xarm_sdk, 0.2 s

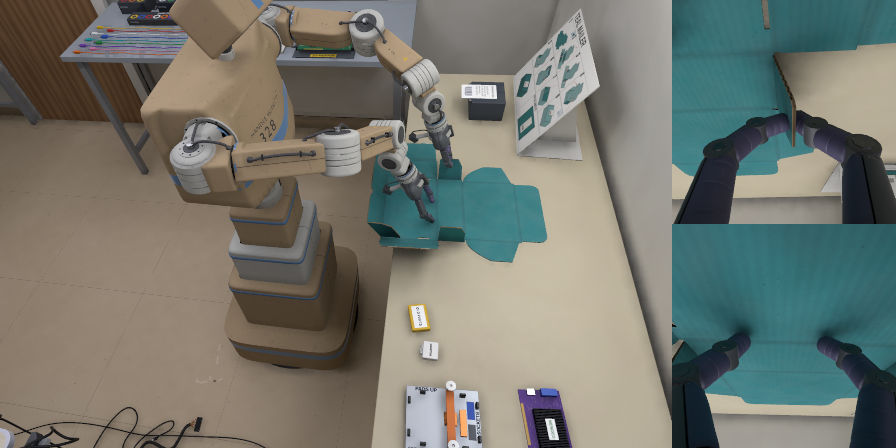R 519 -29 819, 48 2 -88, -2 100 1, 57, tips 0 -37 146, 0 37 147. L 566 117 864, 34 1 -94, -3 100 0, 0, tips 0 12 144, 0 -1 141. Base. Camera 471 -892 1822, -17 61 -78, 98 16 -9
right.set_servo_cartesian([519.0, -28.6, 818.9, 179.6, 28.5, -179.0])
right.set_gripper_position(386)
right.move_thumb(0.0, -37.2, 146.1)
right.move_index(0.0, 36.7, 146.7)
left.set_servo_cartesian([566.4, 117.1, 863.9, 179.8, 19.9, -178.6])
left.set_gripper_position(0)
left.move_thumb(0.0, 12.2, 144.2)
left.move_index(0.0, -1.3, 141.3)
base.move(0.0, 0.0, 0.0)

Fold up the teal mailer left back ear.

right.set_servo_cartesian([518.4, -30.4, 808.0, 179.9, 27.9, -178.9])
right.set_gripper_position(416)
right.move_thumb(0.0, -38.7, 146.7)
right.move_index(0.0, 39.2, 148.3)
left.set_servo_cartesian([567.1, 117.1, 861.3, 179.8, 19.8, -178.6])
left.move_thumb(0.0, -4.2, 136.3)
left.move_index(0.0, 15.8, 131.7)
